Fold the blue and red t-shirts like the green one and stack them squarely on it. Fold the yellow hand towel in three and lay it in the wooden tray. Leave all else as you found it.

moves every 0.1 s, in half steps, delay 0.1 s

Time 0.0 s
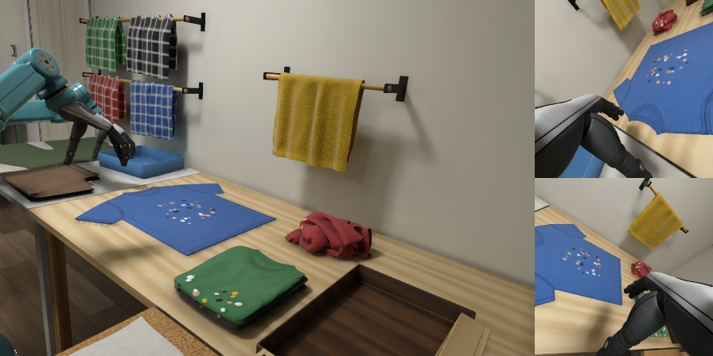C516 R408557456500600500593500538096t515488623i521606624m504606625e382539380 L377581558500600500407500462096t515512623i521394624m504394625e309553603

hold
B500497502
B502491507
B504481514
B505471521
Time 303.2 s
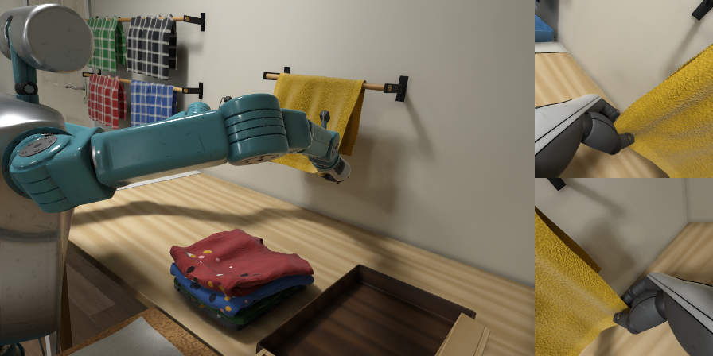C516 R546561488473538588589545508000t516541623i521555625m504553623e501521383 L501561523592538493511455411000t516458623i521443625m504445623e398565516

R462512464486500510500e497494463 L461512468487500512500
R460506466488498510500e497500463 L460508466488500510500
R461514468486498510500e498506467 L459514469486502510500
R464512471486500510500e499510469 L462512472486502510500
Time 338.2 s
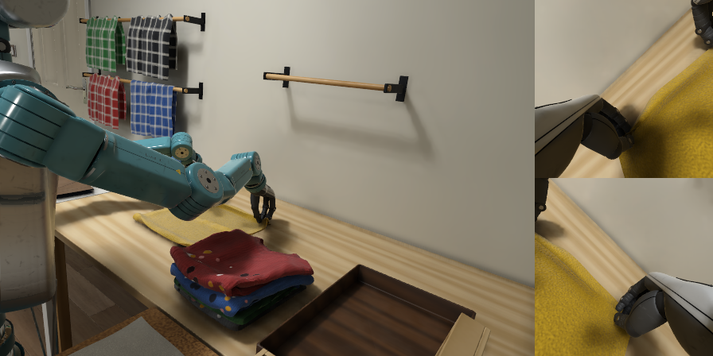C516 R508610511500600500562500578001t515541621i521557624m505557623e472560422 L462609546501600500437500422003t516460622i521442624m504442624e374569513

Lt501489496i500509497
Rm500497499
Rt501510496i499490497
L498506499
Rt501511496
Rm500497499
Li499510497
Ri500490496
Rm500497499
R501496498502500499500 L498496499502500499500t501488496
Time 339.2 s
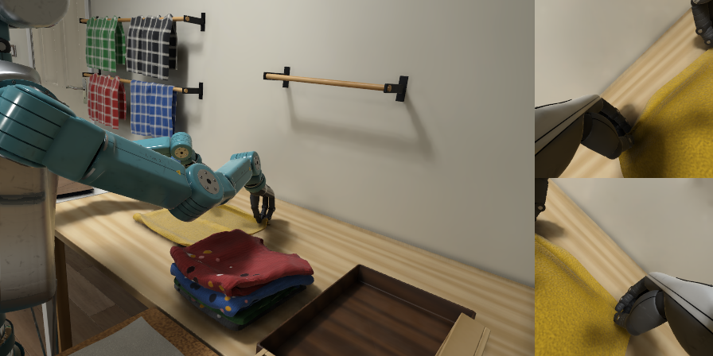C516 R508610511500600500562499578000t515541622i521557625m505556624e472560422 L461609546501600500437500422002t516460622i521443625m504443624e374569513

R501482496504500499500t501512496i499490496 L496484499504500499500m500504499
R498472494505500496500m500497499 L495474497505500496500
R496468495506500494500 L495468497506500494500t501487496
R496468493506500494500 L494468495506500494500i500510496
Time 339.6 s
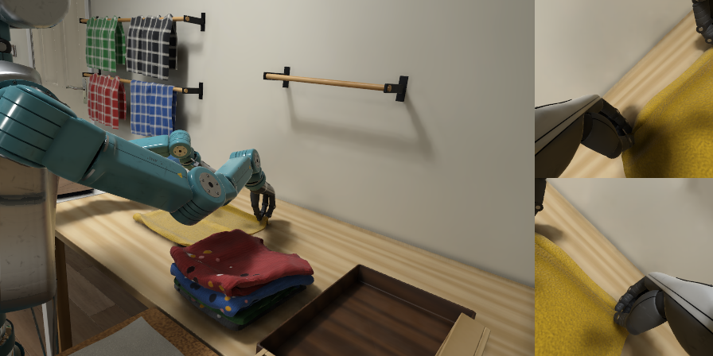C516 R508606510502600503562497578000t516542622i522557625m504556624e474562419 L461606546502600502437503422002t516460622i521443625m504443624e373570513

R496468493506500494500i499489496 L494468494507500496500
R493468490507502496500m500496498 L491468490507500496500t501487495i499511496m500505498
R489466485507504496500 L488468487506500494500
R483466480506504494500t501512495 L484466482506500494500
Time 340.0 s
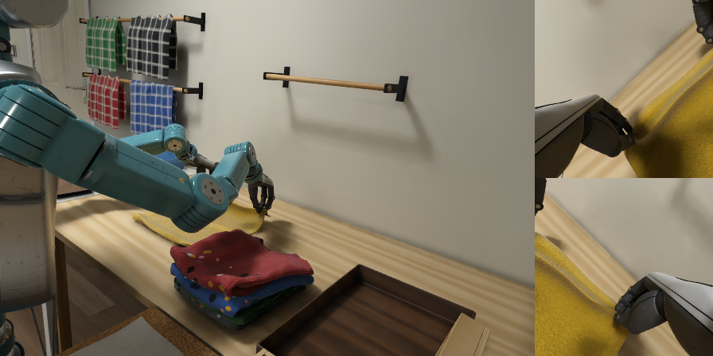C516 R507599509506600508563490577000t516542622i522556625m504556624e476563414 L460599544506600508438510422002t516460623i521443625m504443625e370570514

R480466477508506493500m500496499 L482466476508500493500
R477468473508506493500 L479466473508500493500e477504507
R476470468508504493500 L476470470508500493500
R472472465510502491500e511514459 L474472468510500493500m501505498
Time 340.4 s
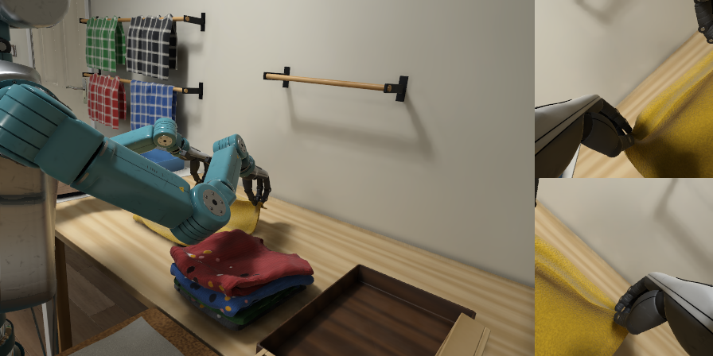C516 R503592504511598514565482574000t515542622i522556625m504555624e477567408 L456592540511598513438518423002t515460623i520443625m504443625e365572515

R469476461510502491500i499489496 L472476463512500492500
R466478458512500490500 L467476460512500492500
R463478455511500488500 L464478457512500490500
R462482451511500488500t502513495 L463484455512500490500
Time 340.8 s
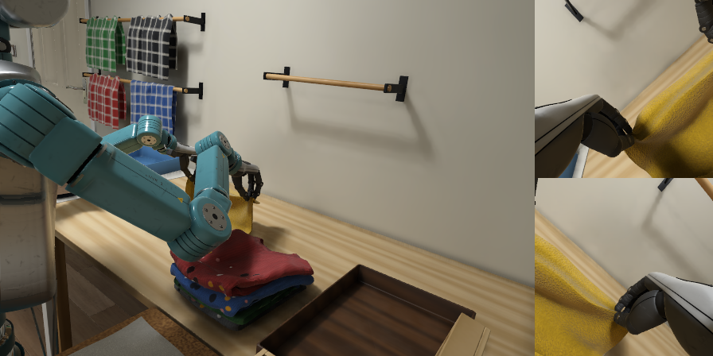C516 R496586496518596521564472571000t515542622i522556625m504555625e479571399 L450586532518596522440528425001t515460623i520443625m504443625e360575515

R461488453510500491500 L463490455512500490500
R463498455508500493500 L466496456510500493500e473514494
R466506458508500493500i499488496m500496498 L466504458509500495500
R467512460506500494500 L469510459507500496500
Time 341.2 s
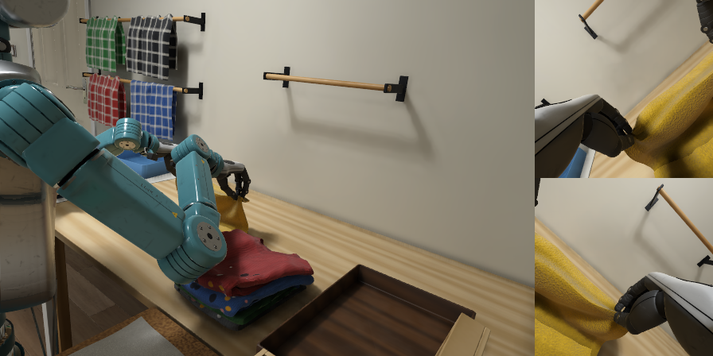C516 R488583486525592529562462569000t515542622i522556625m504555625e477576389 L442583523525592530442538428001t515459623i520443625m504443625e353579514

R467516460506500494500e493514458 L469516461506500494500
R472518463505500494500m501495498e494512460 L471518465505500496500
R476520468503500497500t501514495i498489495e489512466 L474520468503500497500
R477520473501500498500 L479520471503500497500
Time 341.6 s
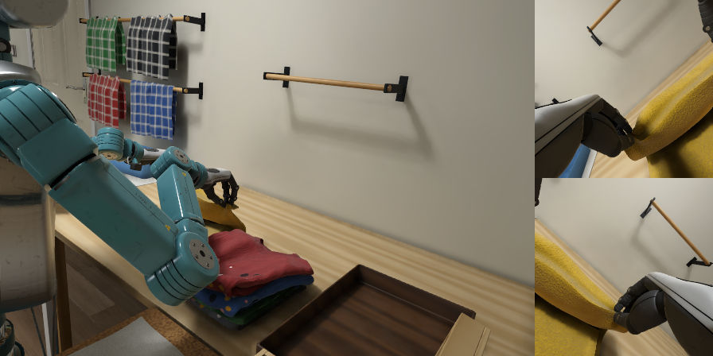C516 R482586478530589533560455567000t516541623i522555625m504555624e476579380 L436586515528590534444544430001t515459623i520442625m504443625e347582511

R480522477 L480520475
R483522478502500499500 L483522478
R483524480502500499500 L483524480
R486526481 L486526481502498499500
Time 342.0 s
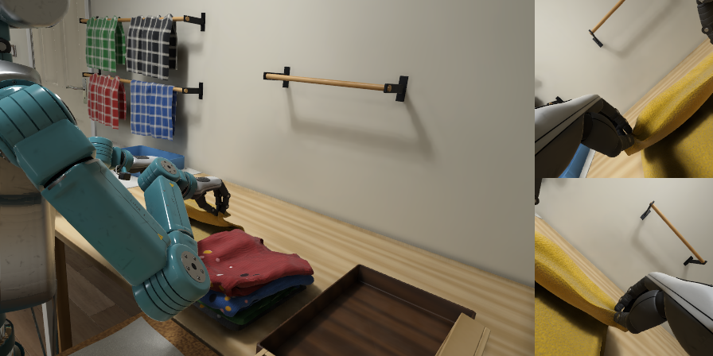C516 R478591473531589535559454566000t515542623i522556625m505554625e473582374 L432590509529589535444546431001t515459623i520442625m504443625e343585508

R487528485 L487528485e485504492
R490528488 L490530488
R493530490 L493530490
R496522493 L496520493
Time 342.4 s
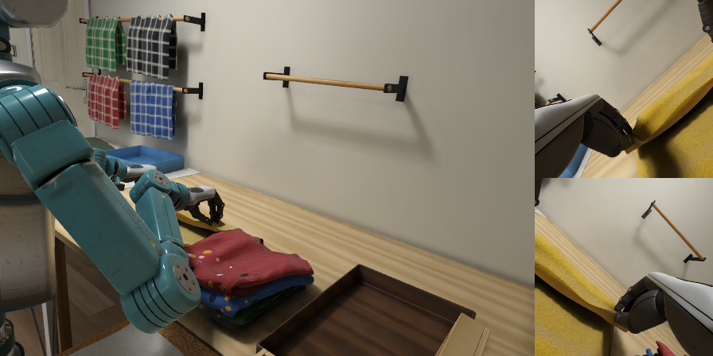C516 R475596469531588535559453566000t515542623i522556625m505554625e470583369 L429596506529588536445547431001t515459623i520442625m504443625e339587506

hold
hold
L500500500
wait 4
R501508502497500503500 L501508502497500503500
R501516504492500507500 L503516503492500507500
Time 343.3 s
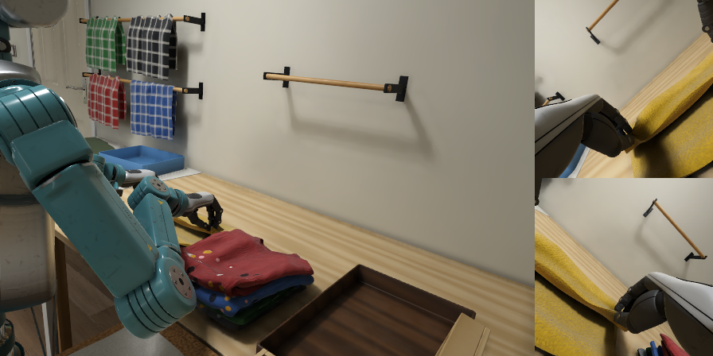C516 R474599468531588535559453566000t515542623i522556625m505554625e469584367 L428599505529588536445547431001t515459623i520442625m504443625e338587505

R503516503490500509500 L503516503488502510500
R503512503490500509500 L503512503488502510500
R502506501490500509500 L501506502490500507500
R501502502490500509500 L500502500490500507500t501489496i500511496
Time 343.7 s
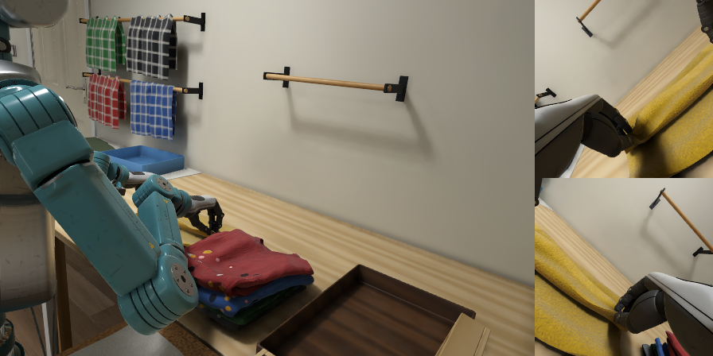C516 R474602469526592529562461569000t515542623i522556625m505554625e470584369 L429602506524592530442538428001t515459623i520443625m504443625e339587505

R500498500490500507500t501509497i499491497m500497499 L500498500490500507500t501491497i500509497m500504499
R500498500490500507500t501500500i499498499m500502500e513492515 L500498500490500507500t501492497i500508497
R500498500492500509500t500492501i500504500m499506500 L500498500492500507500t500496499i500505498m500502499
R500498500492500509500t500493501i500503500m500504500 L500498500492500509500t500502500i500501499m500499499
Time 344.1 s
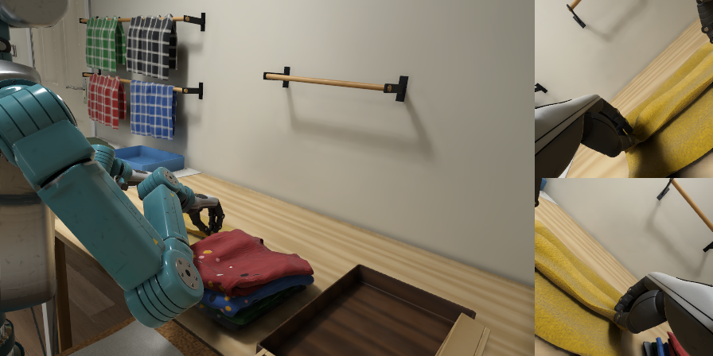C516 R474602469520595522564470571000t515542623i521556625m505555625e472583373 L428602505519596523440530426002t516460623i521443625m504443625e341587505

R499498498492500507500t500487501i500509500m500509500 L499498498492500509500t499510501i500493500m500492500
R499496498492500507500t500495501i500503501m500503501 L498496499492500507500t499507501i500496500m500496500
R498496499492500507500t500492500i500507500m500507500 L498496499492500507500t500511501i500491501m500492501
R497494497492500507500t500498500i500502500m500502500 L497494497492500507500t500504500i500497500m500498500
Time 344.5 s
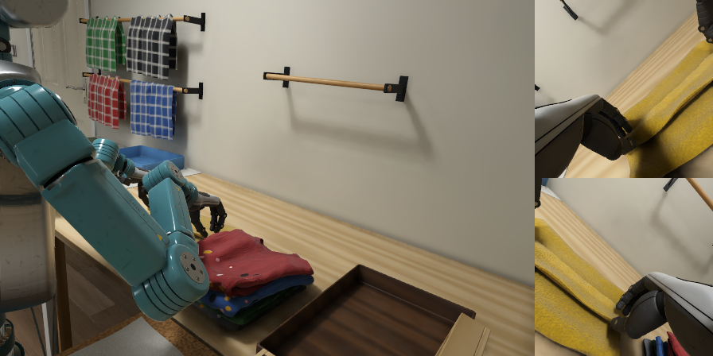C516 R474602468515597517565478573017t515531624i521563625m504563625e473582375 L428602505514598517439522424013t515467624i521439625m504438625e343587506

R496494495494500506500t500493500i500507500m500507500 L497494497494500506500t500508500i500493500m500493500
R496492495494500506500t500489500i500511500m500511500 L496492495493500504500t500511500i500489500m500489500e511494507
Lt500511500i500489500m500489500
hold
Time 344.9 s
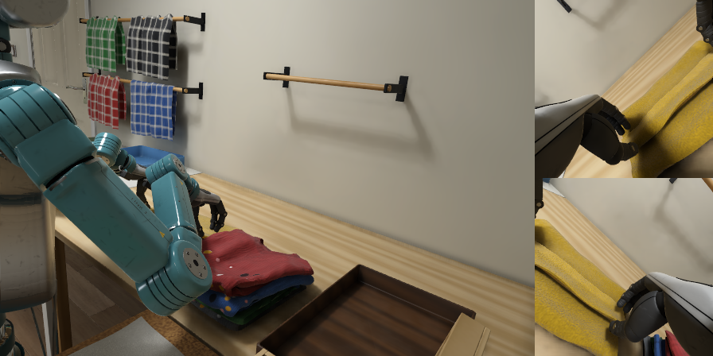C516 R473601467510599511566485574030t515524624i521569626m504570625e474581377 L427600504509599511438515423029t515475624i521431625m504431625e346586506

hold
Ri500501500
R501500502498500501500t500502500i500498500m500498500 L502500501499500502500t500497500i500503500m500503500
R501500516493494504500t500505500m500499500 L515500502495504506500t500495500i500502500m500501500
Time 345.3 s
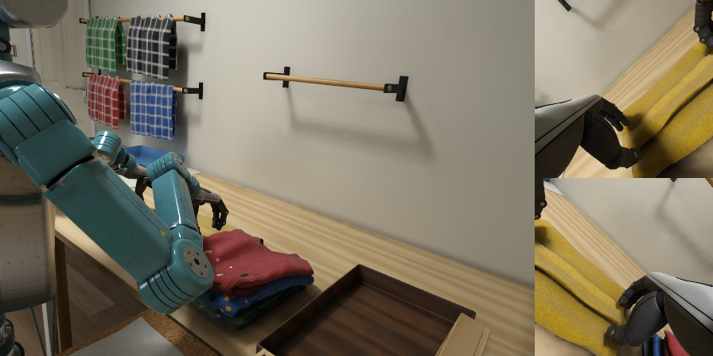C516 R473600467509599511566486574043t515518624i521576625m504576625e474581378 L427600504509599511438514423044t515483624i521424625m504424625e346586507

R501500531490490509500t501510499i500495499m500498500 L530500503490506509500t501490499i500504499m500502499
R499500538489488512500t500504500i500496500m500496500 L535500504486508510500t500497500i500503500m500504500
R500500535486490510500t500502500i500497500m500498500 L530500503486508510500t500499500i500502500m500502500
R501500529486492510500t500506499i500494500m500497500 L526500504488506510500t500495499i500505500m500503500
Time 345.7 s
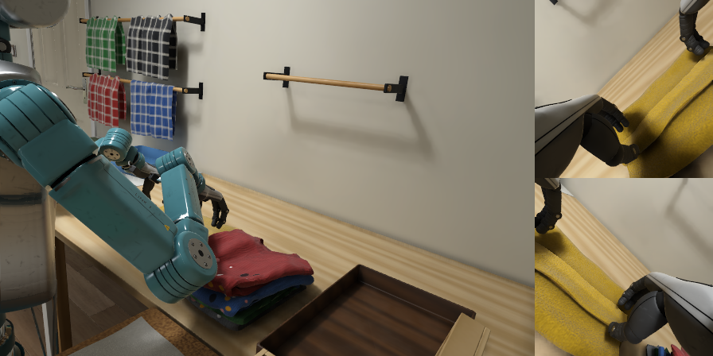C516 R473601472503600505562494578033t516525624i521572625m504574625e475579384 L432600504503600504434505425033t516475624i521428625m504427625e352585507

R501500525488492510500t500501500i500497500m500497500 L525500505488506510500t500499500i500503500m500503500
R504500520488494510500t500502500m500499500 L518502505489504512500t500499500i500501500m500501500
R505502515488496508500t500506499i500496499m500497499 L512502505488502510500t500494499i500503499m500503499
R504510511486498509500t500499500i500499500m499500500 L508510506488502510500t500501500i500499500m500500501
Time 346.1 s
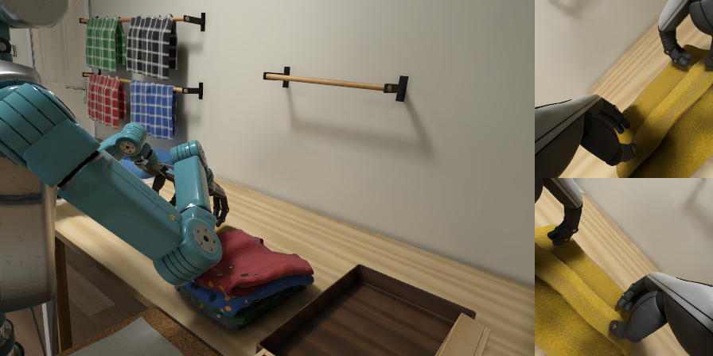C516 R473601477496600495558506581027t516527624i521568625m504570625e476577393 L437601505495600495431493428028t515474624i521431625m504430625e358582507

R505516509486500510500i500501500m500498500 L506516506489500512500t500495500i500504500m500502500
R504520507488500510500m500499501 L506520506488500510500t500503501i500499501m500501501
R503520503492500507500 L503520503492500507500t500498500i500501500m500501499
R499512498 L499514498495500504500t500503501i500499501m499500500
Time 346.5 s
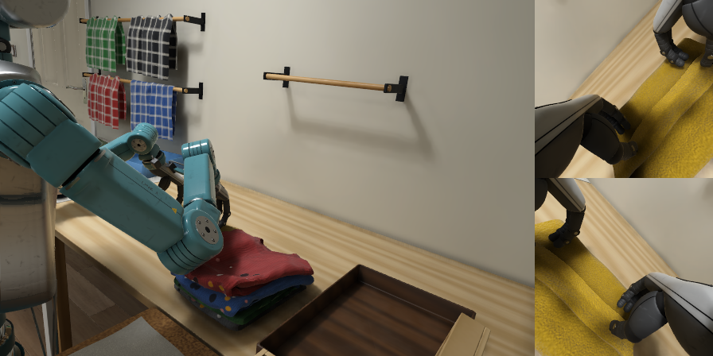C516 R474604479489598485556518581027t515527624i521567625m504569625e475575398 L438603506488598487432482429024t516471624i521433625m504432625e361582507

R496504493t500499501 L496504495m499500500
R490500488 L493500490m500500501
R487500485 L487500485
R484500482 L484500482t500501500
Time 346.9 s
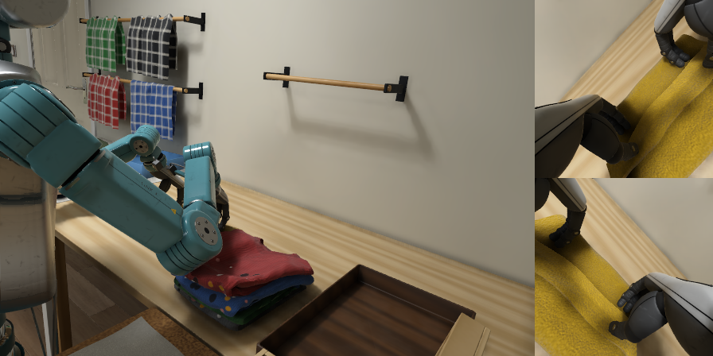C516 R473605478488598484556520580028t515525624i521568625m504568625e475576397 L437605504486598484432479430027t515474624i521432626m504432625e361582507

R483500478 L483500480
R482500474 L483500478
R480500475498500501500e503502482 L480500477
R480498477 L483498478
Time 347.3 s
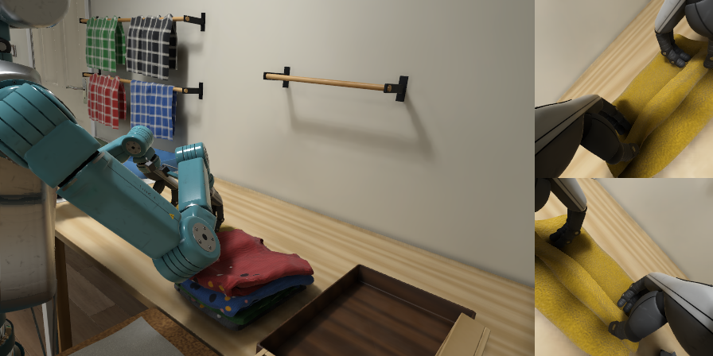C516 R469605473488598484556520581028t515525625i521568625m504568625e474577394 L434605500486598485432479429028t515475624i521432626m504432626e359584505

R483498478 L483498480
R483500480 L484500482
R487500483 L487500483
R487498483 L487498483
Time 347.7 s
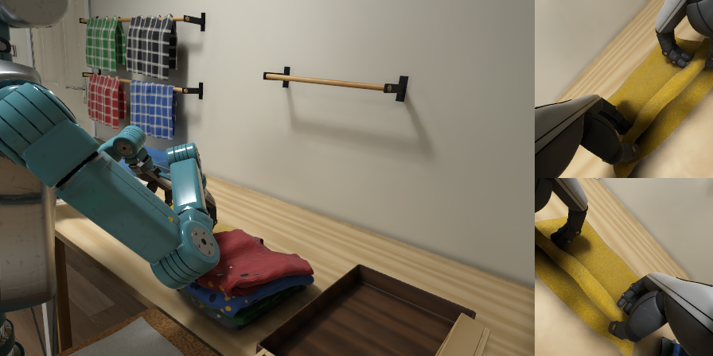C516 R465605468488598483556521580028t515525625i521568625m504568625e475578390 L430605496486598485432479429028t515475624i521432626m504432626e357585504

R486498481 L486498481
R486498481 L486498481
R487498483 L487498483
R487498483 L487498483
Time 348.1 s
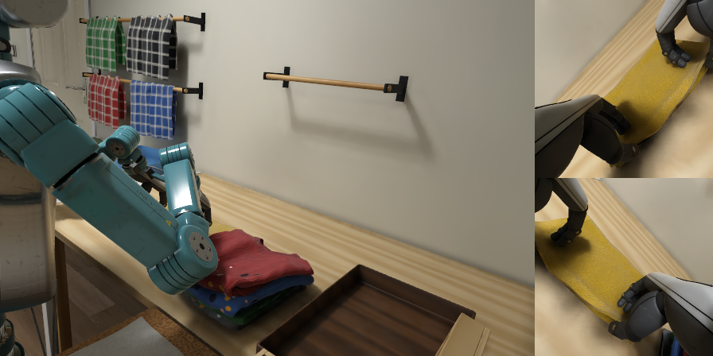C516 R462604465488598483556521580028t515525625i521568625m504568625e474579388 L427604492486598484432479429028t515475624i521432626m504432626e356587503

R487498483 L487498483e497500503
R487498483 L486496481e498492513
R487496485 L487496483e498488520
R491498490 L491498490e500490513
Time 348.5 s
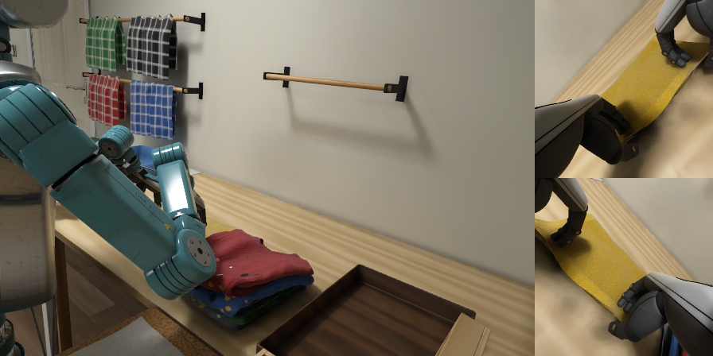C516 R459604461488598483556521580028t515525625i521568625m504568625e474580386 L424604488486598485432479429028t515475624i521432626m504432626e355587503

hold
R500500500
hold
hold
Re525478499
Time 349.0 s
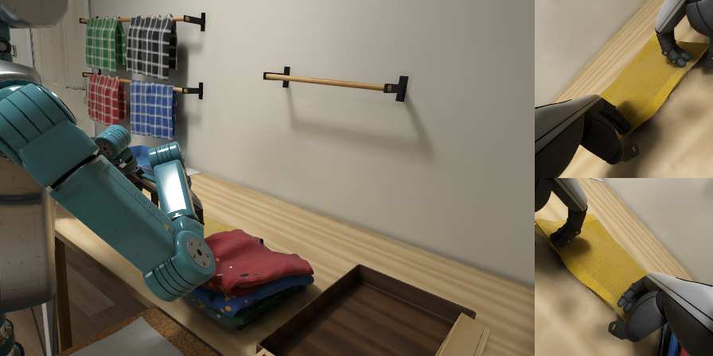C516 R458604460488598483556521580028t515525625i521568625m504568625e474580385 L423604487486598485432479429028t515475624i521432626m504432626e354585505

Re545456497
Re549444497
Re546444501
Re543442504
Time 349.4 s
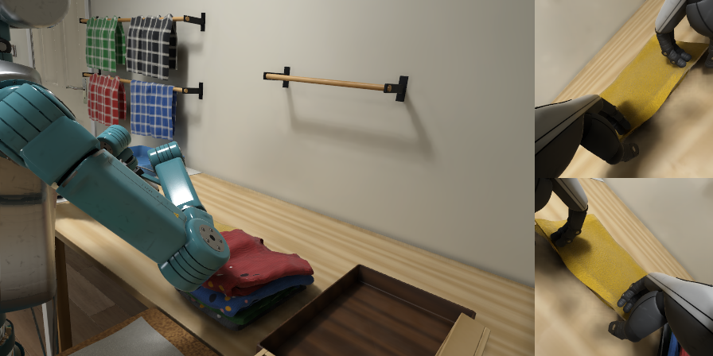C516 R458604460488598483556521580028t515525625i521568625m504568625e481573385 L423604487486598484432479429028t515475624i521432626m504432626e354585505

Re539442505
Re528452504
hold
hold
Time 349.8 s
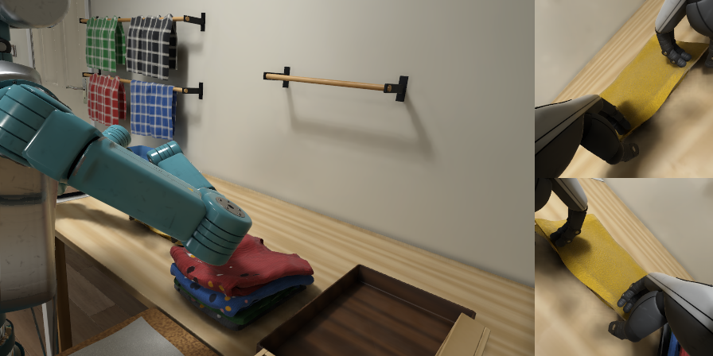C516 R458604460488598483556521580028t515525625i521568625m504568625e489561386 L423604487486598484432479429028t515475624i521432626m504432626e354585505

hold
hold
Le504478528
L502500499e506458553
Le507446558
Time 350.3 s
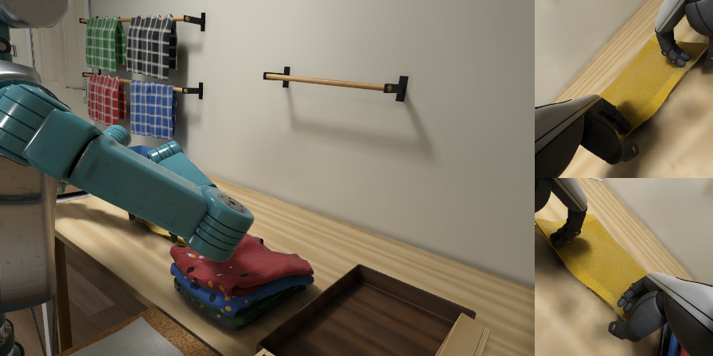C516 R458604460488598483556521580028t515525625i521568625m504568625e489561386 L423604487486598485432479429028t515475624i521432626m504432626e355584507

Le508444554
L500500500500500500500e509442551
Le512440546
Le512444538
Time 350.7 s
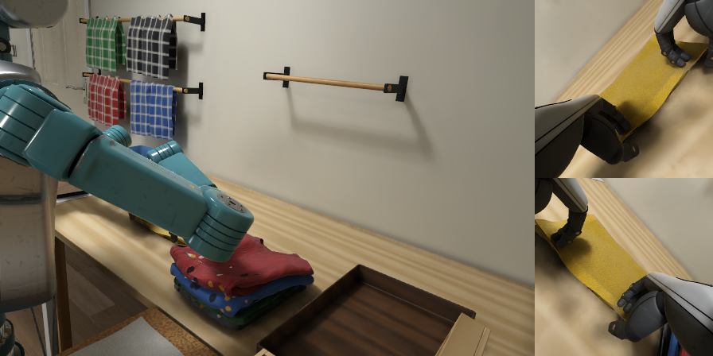C516 R458604460488598483556521580028t515525625i521568625m504568625e489561386 L423604487486598485432480429028t515475624i521432626m504432626e356572519

L498498501
hold
hold
hold
